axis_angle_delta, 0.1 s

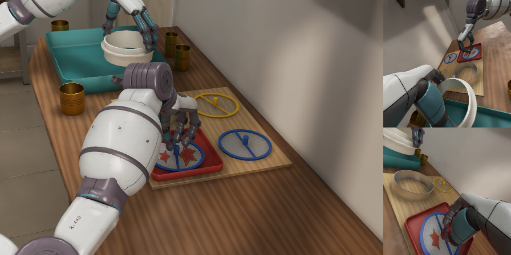R 901 -124 858, 5 2 -100, 92 40 5, 14, tips 22 39 153, 30 72 154, 5 76 155. L 920 271 958, 2 -2 -100, -56 83 -3, 119, tips 22 19 149, 30 -136 149, 6 -135 154. Camera 399 -1142 1610, 40 75 -53, 90 -43 7

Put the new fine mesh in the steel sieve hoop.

right position: 3.2 -0.3 2.6; rotation: 0.00 0.00 -1.00 3.0; gripper: 3.5; thumb: -0.1 -1.1 0.0; index: -0.1 1.4 0.1; middle: 0.1 1.1 0.0
left position: 0.0 0.0 0.0; thumb: -0.3 -2.2 0.3; index: -0.2 2.6 0.6; middle: 0.1 2.4 0.3
